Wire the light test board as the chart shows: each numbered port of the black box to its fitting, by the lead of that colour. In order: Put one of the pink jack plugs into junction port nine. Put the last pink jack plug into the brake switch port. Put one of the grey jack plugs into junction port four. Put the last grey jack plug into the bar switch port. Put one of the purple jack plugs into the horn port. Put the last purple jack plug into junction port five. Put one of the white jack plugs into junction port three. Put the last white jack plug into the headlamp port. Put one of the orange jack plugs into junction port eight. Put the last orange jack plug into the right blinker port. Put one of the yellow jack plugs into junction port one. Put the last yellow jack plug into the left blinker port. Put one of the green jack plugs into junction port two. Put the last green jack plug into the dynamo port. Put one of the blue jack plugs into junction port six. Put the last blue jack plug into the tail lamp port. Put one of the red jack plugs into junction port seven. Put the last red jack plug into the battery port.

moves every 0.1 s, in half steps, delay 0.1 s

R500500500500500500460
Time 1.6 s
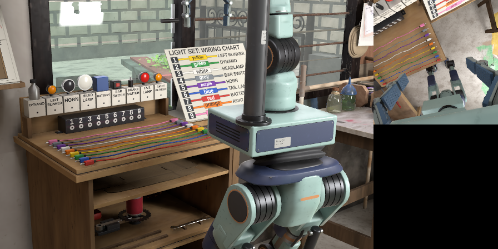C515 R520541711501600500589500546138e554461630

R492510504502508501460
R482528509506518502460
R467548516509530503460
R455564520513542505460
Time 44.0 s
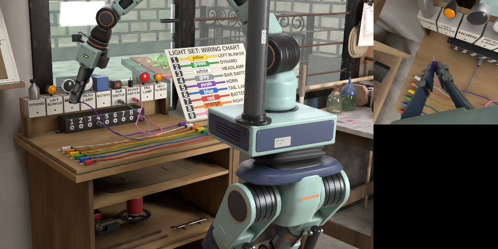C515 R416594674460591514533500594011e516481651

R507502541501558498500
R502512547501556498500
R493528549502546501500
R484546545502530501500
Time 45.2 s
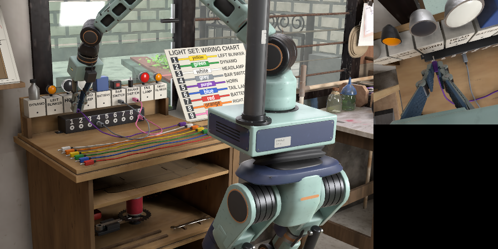C515 R413606692474591534579499562011e499492644

R493496519
R491498518500502500500
R491500514
R490500511
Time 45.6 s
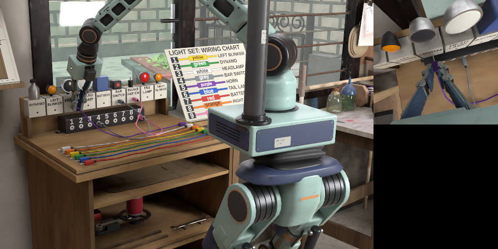C515 R411606696475591534579499561011e498494646

R488500515
R484498520
R484498520
R487498519
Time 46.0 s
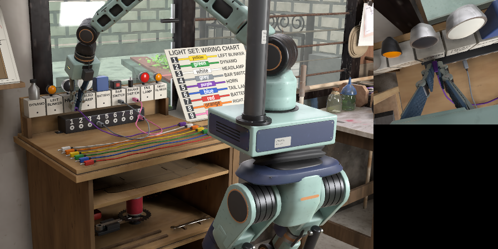C515 R410606697476591533579499561011e497496648

R484498520
hold
hold
R495498507
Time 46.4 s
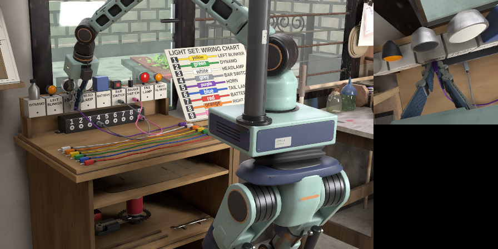C515 R409606698476591533579499561011e497497649

R500498500
R503498499
R503496497501500503500
hold
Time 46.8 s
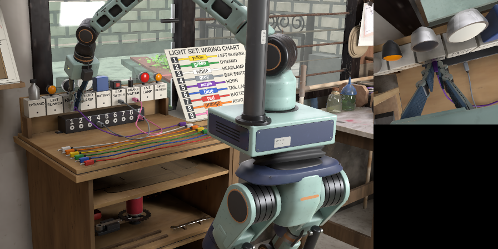C515 R409606698475591534579499561011e497496648

R503496497
hold
hold
R501498498
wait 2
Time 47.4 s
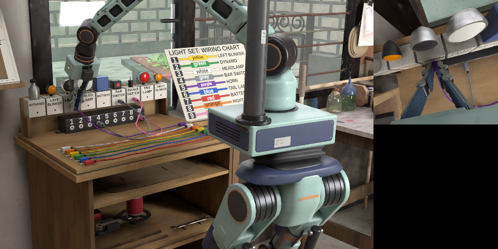C515 R409606698474590534579500561011e497496648

hold
R500500500
hold
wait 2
R500500500500500500510
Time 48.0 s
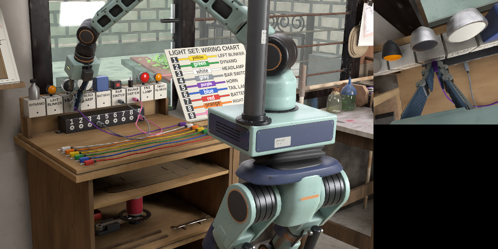C515 R409606698474590534579500561011e497496648

R500500500500500500507
hold
hold
R503496497
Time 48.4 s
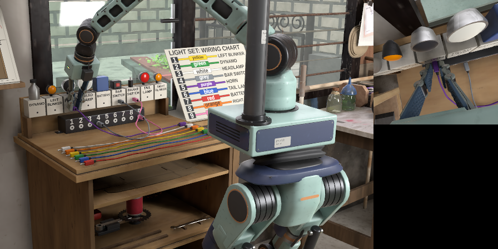C515 R409606698474590534579500561019e497496648

R514478484
R529462472500504500500
R553456476500516500500
R574466488498530499500
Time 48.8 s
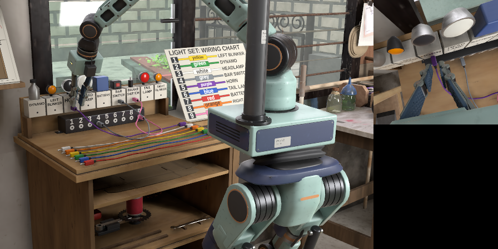C515 R413601695475590535581500559019e500491645

R583484510498542499500
R586498526498550499500
R584504532499552497500
R588504533501554498500
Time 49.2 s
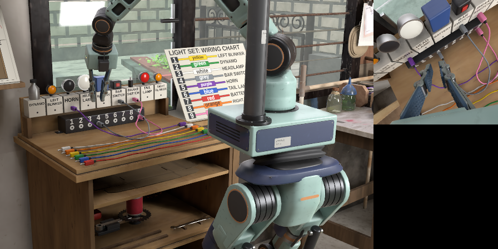C515 R434598698489591541597501525019e506482637

R585504530501552498500
R589504531499554497500
R586504532499552497500
R586504532500552500500
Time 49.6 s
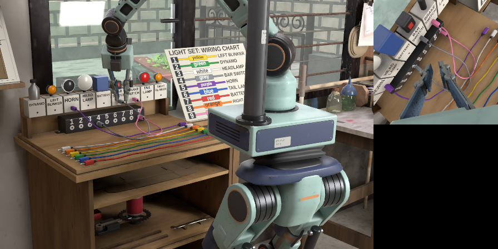C515 R450598704504591542600500491019e507481636

R585504530500552500500
R587504531499554497500
R587504531499552497500
R584506532500550500500
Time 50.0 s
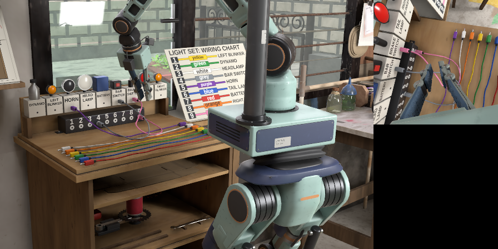C515 R469599711520591537588500453019e507481637

R588514533500550500500
R585526534498546499500
R573546534498536499500
R555560530501522498500
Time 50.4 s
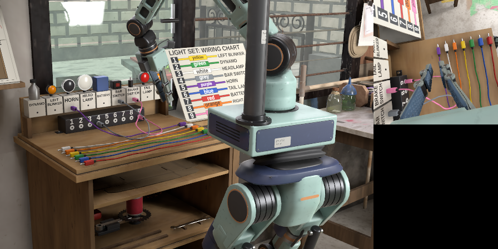C515 R490605719532591527564500423019e507485645

R535558521
R521544514500502500500
R509522505
hold
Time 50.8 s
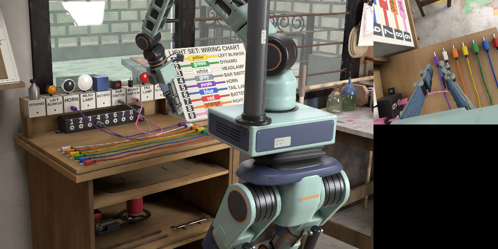C515 R495614722533591525561500421019e504489649

hold
hold
R505514504500502500500
R509530505500504500500
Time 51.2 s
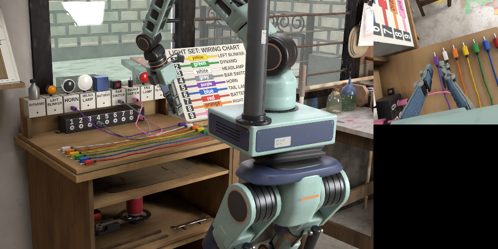C515 R495614722533591526561500421019e504489649

R511538506e490520518
R510536508502502501500e492518516
R510530508
R509526505500500500481
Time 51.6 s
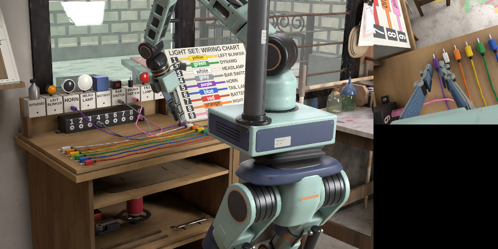C515 R497622724534591525559500419019e502493652

R505516504
hold
hold
hold
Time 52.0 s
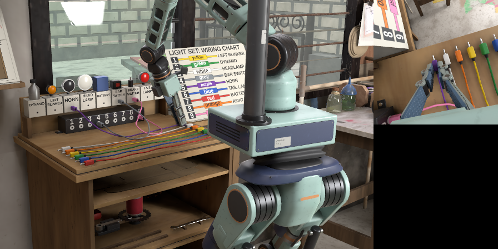C515 R498625724534591525559500420012e501495654

hold
R500496500
R498474499
R497446497
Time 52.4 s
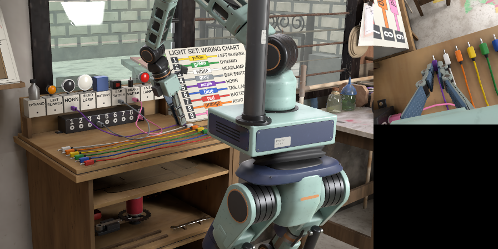C515 R498624724534591525559500420011e501495654

R496422494
R491410495500496500500
R474408491501480498500
R457418485501466498500
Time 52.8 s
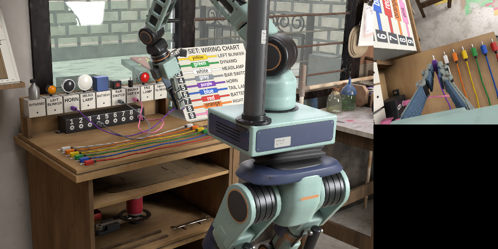C515 R496607723532591527562501422011e507486649

R443444482501456498500
R434466483500448500500
R432484482500446500500
R433490480500446500500
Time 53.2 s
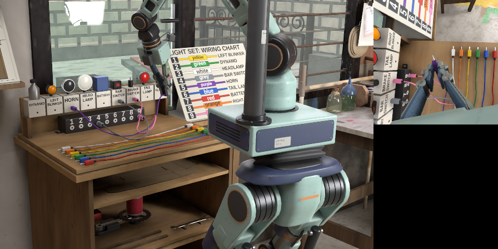C515 R483596719522590536585500448011e513479641

R433492480500446500500
R433494480500444500500
R435494481500446500500
R435494481499446502500
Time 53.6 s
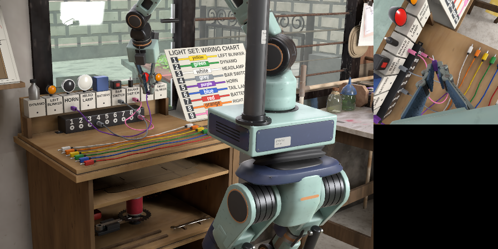C515 R467594715504590542600500492011e516476639

R435494481499446502500
R435494481500446500500
R433494480500446500500
R435498481499446502500
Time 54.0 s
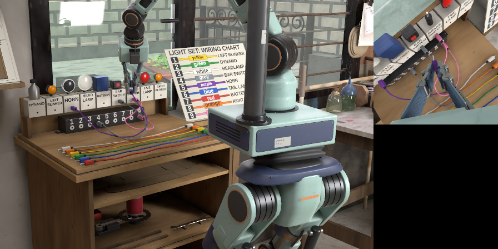C515 R454593711489591541596499528011e518475641

R438516484499448502500
R443540486499454502500
R465568492500472500500
R485582499
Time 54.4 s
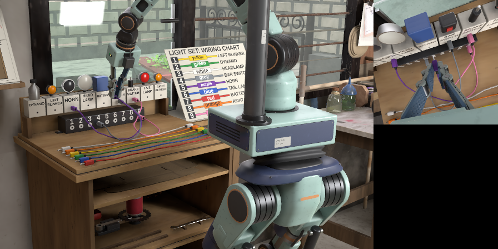C515 R441601708475591533580500560011e515480649

R495586502
R497584503
R497568503
R499550504
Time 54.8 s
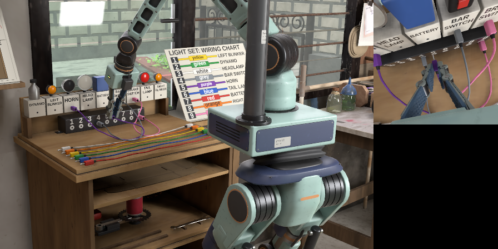C515 R440617708475591533579500561011e508487651

R499526504
R500508500
R501500498
hold
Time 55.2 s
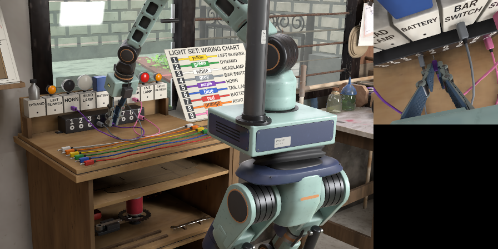C515 R440622708475591534580500561011e504491652

hold
R501498504500498500500
R499498508
R496498511
R492500510
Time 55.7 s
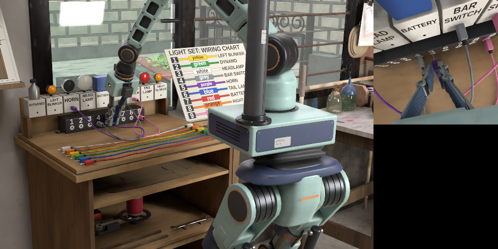C515 R440622709474591533579500561011e504491653

R490500511
R488500515501500503500
R487500519
R484498520
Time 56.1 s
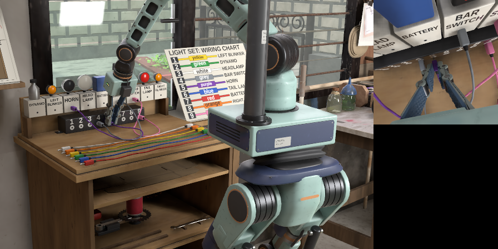C515 R438622711474591533579500561011e504492655

R484498520
R484500522
hold
hold
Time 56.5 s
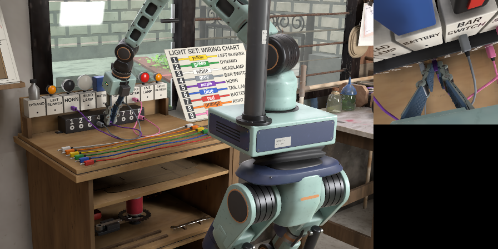C515 R437622713475591533579500561011e504494657

R495500509
R499500502
R500500500
R501500498502500501500
